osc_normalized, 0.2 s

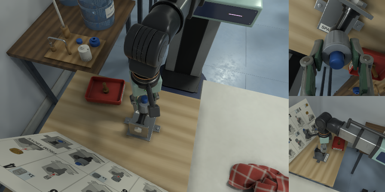R 638 -105 115, 0 0 -100, 50 -87 0, 41. Camera 922 -32 617, -52 -13 -84, -28 96 2

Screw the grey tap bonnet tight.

[0.000, 0.000, 0.000, 0.000, 0.000, 0.000, 0.97]
